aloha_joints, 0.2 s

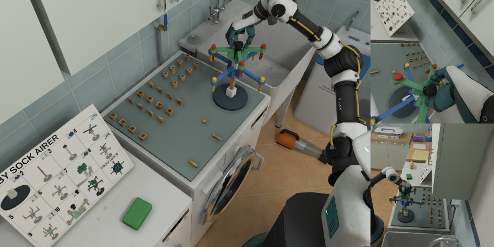R joints 38 104 84 105 -84 -5, 385 -614 1160, 0 1 -100, 100 -1 0, 34, tips 13 21 124, 24 70 126, 6 71 126, -9 40 58, -22 40 52. Torso joints 232. Base. Camera 463 367 1901, 8 -61 -79, -99 -13 0
[0.655, 1.819, 1.468, 1.826, -1.468, -0.093, 0.35, 0.013, 0.021, 0.124, 0.024, 0.070, 0.126, 0.006, 0.071, 0.126, -0.009, 0.040, 0.058, -0.022, 0.040, 0.052, 0.232, 0.000, 0.000, 0.000]

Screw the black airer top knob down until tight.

[0.397, 2.002, 1.263, 2.230, -1.388, -0.513, 0.46, 0.014, 0.018, 0.124, 0.024, 0.077, 0.125, 0.006, 0.076, 0.125, -0.009, 0.040, 0.061, -0.021, 0.039, 0.056, 0.232, 0.000, 0.000, 0.000]
